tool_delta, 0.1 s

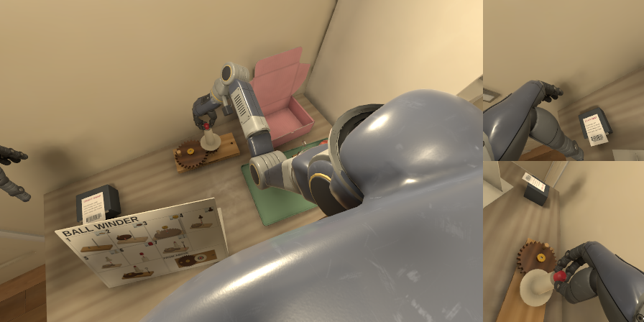R -136 597 478, -2 100 0, -100 -2 -7, 6, tips 15 34 124, 26 59 124, 5 51 122, -10 43 56, -22 42 51. L -502 404 179, 0 100 0, 55 0 -84, 96, tips 15 12 123, 21 -106 124, 4 -106 125, -13 -107 122, -28 -104 102. Base. Head -33 62. Camera 796, 0 88 47, 100 0 0

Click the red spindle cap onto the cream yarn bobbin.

R502500518502501500494t505538480i494482492m500489493r500500500l500500500 L500498501500500500500 B500500500
